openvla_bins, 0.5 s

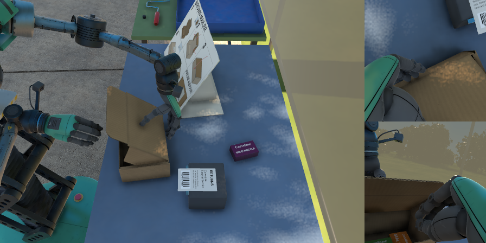R -255 26 906, 72 28 63, 66 -4 -75, 0, tips 15 40 125, 21 52 126, 4 52 125, -12 51 122, -27 53 109. L -82 24 982, -62 73 30, -72 -37 -59, 96, tips 16 8 123, 21 -104 125, 4 -105 125, -13 -105 122, -28 -103 103. Base. Camera 876, 0 -65 -76

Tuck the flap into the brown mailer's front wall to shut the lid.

134 83 114 53 101 81 0 128 132 126 128 125 127 127 126 127 128 128 128 128 128 128 128 128 128 128 128 128 252 128 128 128 128 128 128 128 128 128 128 128 128 128 128 128 128 128 128
